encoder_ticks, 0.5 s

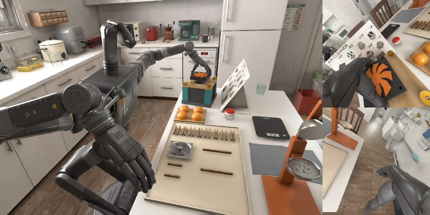R joints 71 125 -37 131 101 -73 37, 275 -455 1068, 0 0 -100, 94 -35 0, 96, tips 15 -12 123, 21 106 124, 4 106 125, -13 107 122, -28 104 102. L joints 93 93 -77 73 110 -71 -35, 413 623 951, -2 -4 -100, -97 25 1, 96, tips 15 19 120, 21 -113 121, 4 -111 124, -12 -111 120, -28 -103 103. Torso joints 218. Base. Camera 444 -799 1452, -21 86 -47, 98 20 -6
2856,3476,1626,3535,3192,1218,2466,96,15,-12,123,21,106,124,4,106,125,-13,107,122,-28,104,102,3109,3103,1175,2882,3295,1242,1646,96,15,19,120,21,-113,121,4,-111,124,-12,-111,120,-28,-103,103,218,0,0,2048

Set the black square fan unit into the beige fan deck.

2856,3476,1626,3535,3192,1219,2466,96,15,-12,123,21,106,124,4,106,125,-13,107,122,-28,104,102,3093,3109,1161,2889,3309,1269,1636,96,11,5,123,20,-98,125,5,-100,126,-11,-100,123,-28,-104,103,218,0,0,2048
